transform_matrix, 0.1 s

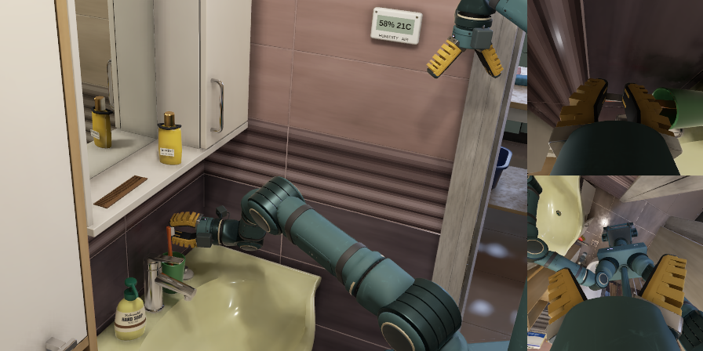R 393 11 1451, 0 0 -100, 0 -100 0, 87. L 672 581 958, 31 95 -6, -3 -5 -100, 22. Camera -792 613 1834, 88 -15 -44, -15 -99 4
right matrix: 1.000 -0.001 0.001 0.393 -0.001 -1.000 0.000 0.011 0.001 0.000 -1.000 1.451; gripper: 0.087
left matrix: 0.950 -0.028 0.310 0.672 -0.312 -0.051 0.949 0.581 -0.010 -0.998 -0.057 0.958; gripper: 0.022

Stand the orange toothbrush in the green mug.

right matrix: 1.000 -0.001 0.001 0.393 -0.001 -1.000 0.001 0.011 0.001 -0.001 -1.000 1.451
left matrix: 0.950 -0.028 0.311 0.672 -0.312 -0.052 0.949 0.581 -0.010 -0.998 -0.058 0.956; gripper: 0.019
